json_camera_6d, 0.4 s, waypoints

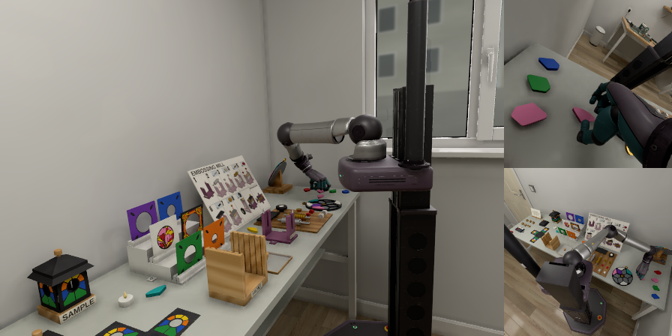R 370 129 1728, 14 95 28, 80 6 -60, 22, tips 17 21 106, 17 73 107, 7 44 74, -10 40 66, -21 39 60. Base. Camera 485, -6 -98 -18
{"arm": {"position": [0.370, 0.129, 1.728], "rotation": [0.587, -0.314, 0.746, 0.796, 0.060, -0.602], "gripper": 0.022, "thumb": [0.017, 0.021, 0.106], "index": [0.017, 0.073, 0.107], "middle": [0.007, 0.044, 0.074], "ring": [-0.010, 0.040, 0.066], "little": [-0.021, 0.039, 0.060]}, "base": [0.000, 0.000, 0.000]}

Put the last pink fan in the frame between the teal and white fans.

{"arm": {"position": [0.372, 0.158, 1.730], "rotation": [0.594, -0.313, 0.741, 0.791, 0.060, -0.609], "gripper": 0.023, "thumb": [0.017, 0.021, 0.106], "index": [0.017, 0.073, 0.108], "middle": [0.007, 0.044, 0.074], "ring": [-0.010, 0.040, 0.066], "little": [-0.021, 0.039, 0.060]}, "base": [0.000, 0.000, 0.000]}
